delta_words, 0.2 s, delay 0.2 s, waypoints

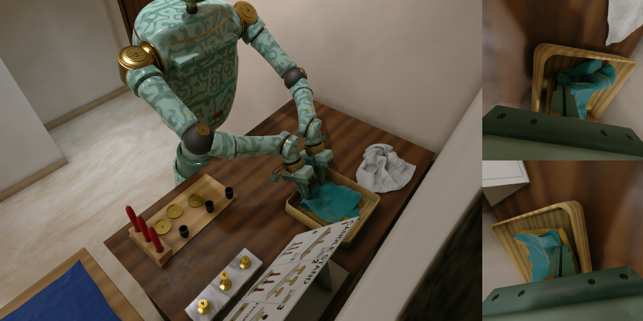R 207 854 649, 36 88 -32, -64 48 60, 2. L 274 852 712, 27 88 -40, 65 -47 -60, 2. Base. Camera 897, -2 72 69, 100 2 0

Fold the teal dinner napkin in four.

R right 0 tipaway 0 open 12 L right 0 tipnear 1 open 12 B500500500
